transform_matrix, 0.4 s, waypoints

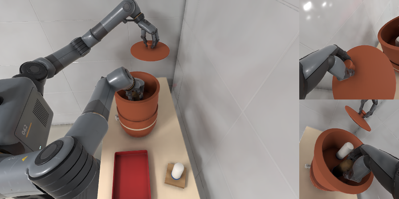R 519 128 329, 1 0 -100, 62 78 0, 39, tips 16 21 123, 26 77 125, 6 76 125, -13 42 57. L 657 426 427, 7 -6 -100, -81 58 -9, 19, tips 16 -29 123, 25 -65 124, 6 -64 124, -14 -58 121. Camera 470 -431 908, 15 66 -74, 98 -20 2
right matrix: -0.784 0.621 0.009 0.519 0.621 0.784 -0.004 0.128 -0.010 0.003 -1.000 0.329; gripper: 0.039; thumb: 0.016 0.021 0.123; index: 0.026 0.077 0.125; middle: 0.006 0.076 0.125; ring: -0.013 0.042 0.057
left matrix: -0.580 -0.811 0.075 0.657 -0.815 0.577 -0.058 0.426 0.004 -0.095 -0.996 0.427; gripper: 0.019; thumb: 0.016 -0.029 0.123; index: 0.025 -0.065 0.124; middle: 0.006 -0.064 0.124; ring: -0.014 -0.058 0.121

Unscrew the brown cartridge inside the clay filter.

right matrix: -1.000 0.004 0.013 0.518 0.004 1.000 0.001 0.128 -0.013 0.001 -1.000 0.333; gripper: 0.024; thumb: 0.022 0.061 0.108; index: 0.024 0.053 0.119; middle: 0.006 0.054 0.117
left matrix: -0.580 -0.811 0.078 0.655 -0.815 0.577 -0.057 0.426 0.002 -0.096 -0.995 0.431; gripper: 0.004; thumb: 0.022 -0.065 0.108; index: 0.023 -0.041 0.115; middle: 0.006 -0.046 0.114
